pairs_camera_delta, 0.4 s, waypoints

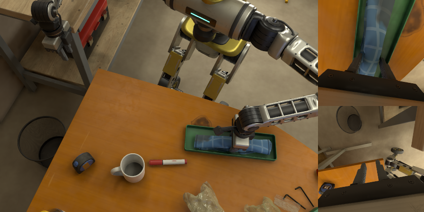R -344 -195 1071, 6 47 88, 27 -86 44, 28. L 272 133 1054, -2 45 89, 12 -89 45, 50. Base. Camera 1018, 2 -45 -89

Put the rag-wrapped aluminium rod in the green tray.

R: position x=+0 y=+0 z=+0 | L: position x=+0 y=-9 z=-17 rotation rx=+0.0 ry=+0.0 rz=+0.0 grip=+17 | base forward=+0 left=+0 turn_left=+0.0
